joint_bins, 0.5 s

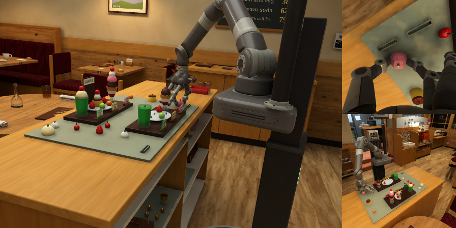R joints 49 45 17 95 -31 50 -108, 527 -354 40, 0 0 -100, 33 94 0, 38, tips 0 -33 176, 30 117 163, 0 29 178, -30 116 164. Torso joints 785. Base. Camera -162 1117 444, 43 -86 -29, -88 -47 7

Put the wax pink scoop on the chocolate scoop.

129 103 133 133 130 151 120 39 128 128 128 128 119 134 128 128 128 128 121 133 128 128 128 128
